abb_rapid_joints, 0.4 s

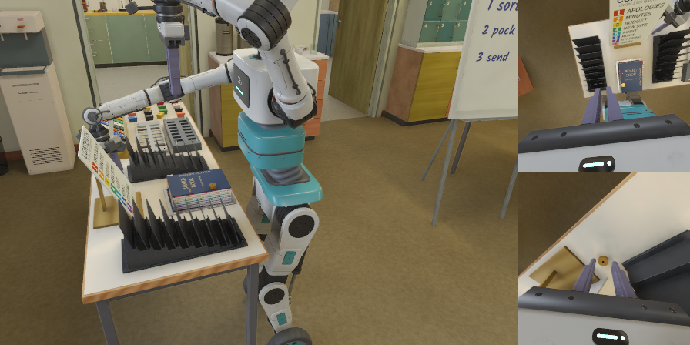R joints 74 11 -78 27 -91 87 55, 585 -168 834, -19 21 -96, -66 -75 -3, 38. L joints 150 31 -111 95 -40 100 -118, 361 146 1267, 0 0 -100, 6 -100 0, 14. Torso joints 400. Base. Camera 425 1107 1540, -26 -83 -49, -96 29 3
T_ROB_R: MoveAbsJ [73.6,11.1,-77.9,27.0,-90.5,87.5,54.9], vmax, fine, tool0;
T_ROB_R: g_MoveTo 38.4;
T_ROB_L: MoveAbsJ [149.5,31.3,-111.0,94.5,-40.4,100.4,-118.3], vmax, fine, tool0;
T_ROB_L: g_MoveTo 13.7;
Set_torso [399.6];
Set_base [0.0,0.0,0.0];

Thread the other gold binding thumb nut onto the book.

T_ROB_R: MoveAbsJ [72.7,7.9,-78.1,20.7,-90.7,85.8,51.5], vmax, fine, tool0;
Set_base [-0.1,0.0,0.0];
